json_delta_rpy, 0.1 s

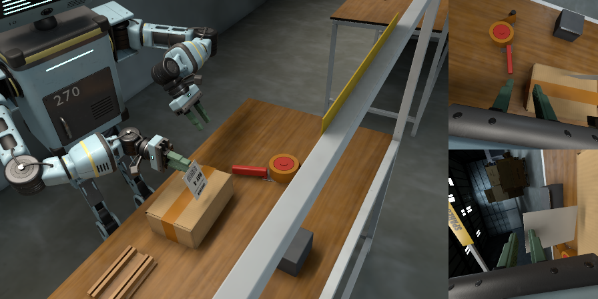R 598 32 245, 96 25 -16, -15 -3 -99, 20. L 498 202 258, 53 14 -84, 25 -97 -1, 36. Base. Camera 1272 -411 967, -57 51 -65, 72 68 -10

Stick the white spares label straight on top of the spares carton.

{"right": {"position": {"x": 5.9, "y": 1.0, "z": -1.0}}}
